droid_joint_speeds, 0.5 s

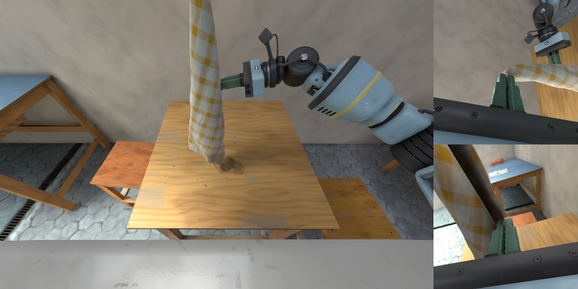R joints 104 35 -71 88 -47 43 -54, 583 -6 1086, 9 96 -26, 100 -10 -2, 2. L joints 141 39 -69 104 88 -60 -53, 528 56 1337, 64 -65 -41, -35 22 -91, 2. Torso joints 407. Base. Head 0 52. Camera 189 0 1305, 62 0 -78, 0 -100 0

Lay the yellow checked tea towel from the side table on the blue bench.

[0.17, 0.16, -0.10, 0.13, -0.16, 0.05, 0.15, 1.00, 0.06, 0.00, -0.07, 0.05, -0.10, -0.14, 0.20, 0.95, 0.000, 0.000, 0.000, 0.000, 0.00, 0.00]
